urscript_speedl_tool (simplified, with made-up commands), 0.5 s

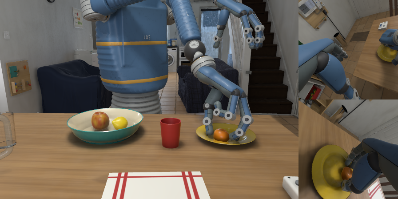R 241 298 752, -20 93 -30, 77 -5 -64, 61, tips 26 31 198, 42 118 200, 11 118 199, -19 65 106. L 379 16 1092, 0 100 0, -64 0 77, 154, tips 26 17 196, 37 -167 198, 7 -168 200, -22 -169 194. Camera 1086, 0 24 97, 100 2 0

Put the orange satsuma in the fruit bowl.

right: speedl(in_tool([0.000, 0.000, 0.000, 0.00, 0.00, 0.00]), a=5)
right: rq_move(189)
right: set_thumb([0.001, 0.008, 0.000])
right: set_index([0.000, -0.014, 0.000])
right: set_middle([0.000, -0.012, 0.000])
right: set_ring([0.000, 0.000, 0.000])
left: speedl(in_tool([0.000, 0.000, 0.000, 0.00, 0.00, 0.00]), a=5)
left: rq_move(0)
left: set_thumb([0.000, 0.000, 0.000])
left: set_index([0.000, 0.000, 0.000])
left: set_middle([0.000, 0.000, 0.000])
left: set_ring([0.000, 0.000, 0.000])
